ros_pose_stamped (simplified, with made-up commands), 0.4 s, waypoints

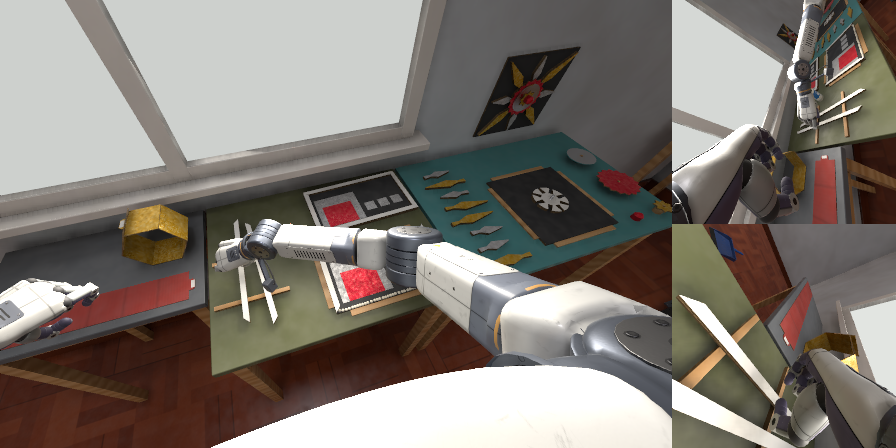R 591 120 39, 47 0 -88, 0 100 0, 11, tips 18 29 107, 17 66 108, 6 43 74, -10 41 66, -21 39 60. L 438 356 243, 42 -1 -91, -51 82 -25, 15, tips 17 -26 106, 17 -68 107, 7 -43 74, -9 -40 66, -21 -39 59. Base. Camera 122 -23 726, 59 -19 -78, -30 -95 0
right_pose: {position: {x: 0.5911, y: 0.1201, z: 0.0385}, orientation: {x: 0.001, y: 0.970, z: 0.000, w: 0.242}}
right_gripper: {position: 0.0108}
right_thumb: {thumb_x: 0.0178, thumb_y: 0.0287, thumb_z: 0.1065}
right_index: {index_x: 0.0174, index_y: 0.0656, index_z: 0.1076}
right_middle: {middle_x: 0.0065, middle_y: 0.0434, middle_z: 0.0743}
right_ring: {ring_x: -0.0098, ring_y: 0.0406, ring_z: 0.0658}
right_little: {little_x: -0.0211, little_y: 0.0388, little_z: 0.0598}
left_pose: {position: {x: 0.4383, y: 0.3563, z: 0.2426}, orientation: {x: -0.291, y: 0.932, z: -0.068, w: 0.206}}
left_gripper: {position: 0.0150}
left_thumb: {thumb_x: 0.0170, thumb_y: -0.0256, thumb_z: 0.1063}
left_index: {index_x: 0.0172, index_y: -0.0678, index_z: 0.1075}
left_middle: {middle_x: 0.0066, middle_y: -0.0434, middle_z: 0.0743}
left_ring: {ring_x: -0.0095, ring_y: -0.0398, ring_z: 0.0664}
left_little: {little_x: -0.0211, little_y: -0.0391, little_z: 0.0594}
base: {forward: 0.0000, left: 0.0000, turn_left: 0.000}

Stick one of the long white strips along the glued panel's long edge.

right_pose: {position: {x: 0.6049, y: 0.1203, z: 0.0147}, orientation: {x: 0.005, y: 0.970, z: -0.001, w: 0.242}}
right_gripper: {position: 0.0059}
right_thumb: {thumb_x: 0.0178, thumb_y: 0.0337, thumb_z: 0.1066}
right_index: {index_x: 0.0184, index_y: 0.0606, index_z: 0.1076}
right_middle: {middle_x: 0.0065, middle_y: 0.0435, middle_z: 0.0738}
right_little: {little_x: -0.0208, little_y: 0.0388, little_z: 0.0599}
left_pose: {position: {x: 0.4385, y: 0.3562, z: 0.2426}, orientation: {x: -0.291, y: 0.932, z: -0.068, w: 0.206}}
left_gripper: {position: 0.0151}
left_thumb: {thumb_x: 0.0169, thumb_y: -0.0259, thumb_z: 0.1063}
left_index: {index_x: 0.0177, index_y: -0.0669, index_z: 0.1077}
left_middle: {middle_x: 0.0066, middle_y: -0.0434, middle_z: 0.0741}
left_ring: {ring_x: -0.0095, ring_y: -0.0403, ring_z: 0.0662}
left_little: {little_x: -0.0213, little_y: -0.0396, little_z: 0.0589}
